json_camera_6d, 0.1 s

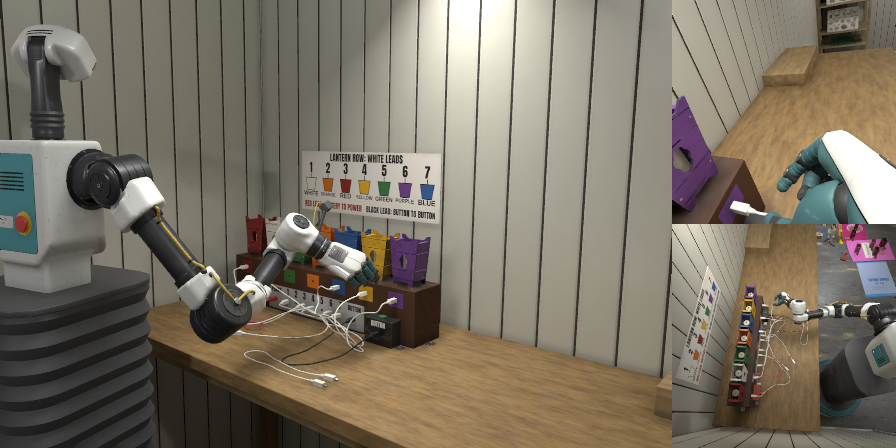R 82 135 1465, 50 61 61, 72 9 -69, 11, tips 15 29 124, 15 65 125, 6 43 74, -10 40 66, -21 39 59. Base. Camera 530, 0 -99 -14
{"arm": {"position": [0.082, 0.135, 1.465], "rotation": [0.476, -0.786, 0.395, 0.722, 0.093, -0.686], "gripper": 0.011, "thumb": [0.015, 0.029, 0.124], "index": [0.015, 0.065, 0.125], "middle": [0.006, 0.043, 0.074], "ring": [-0.010, 0.040, 0.066], "little": [-0.021, 0.039, 0.059]}, "base": [0.000, 0.000, 0.000]}

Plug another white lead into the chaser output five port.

{"arm": {"position": [0.083, 0.136, 1.466], "rotation": [0.476, -0.786, 0.395, 0.722, 0.093, -0.686], "gripper": 0.011, "thumb": [0.015, 0.028, 0.124], "index": [0.015, 0.065, 0.125], "middle": [0.006, 0.044, 0.074], "ring": [-0.010, 0.040, 0.066], "little": [-0.022, 0.039, 0.060]}, "base": [-0.003, 0.001, 0.013]}
